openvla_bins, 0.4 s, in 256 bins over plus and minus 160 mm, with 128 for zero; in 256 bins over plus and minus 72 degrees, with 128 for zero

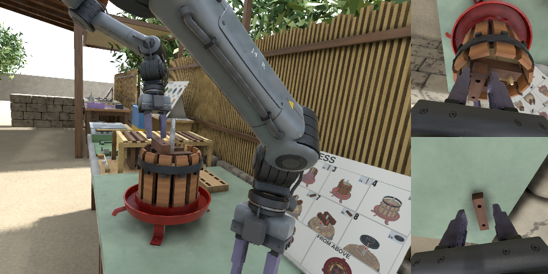R 80 249 412, -21 98 1, 80 18 -57, 46. L -155 -8 739, 8 99 -13, 88 -1 47, 34. Base. Camera 396, 9 -98 -18

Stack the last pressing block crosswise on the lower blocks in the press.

113 165 121 128 128 128 126 92 92 146 152 128 141 93 128 128 128
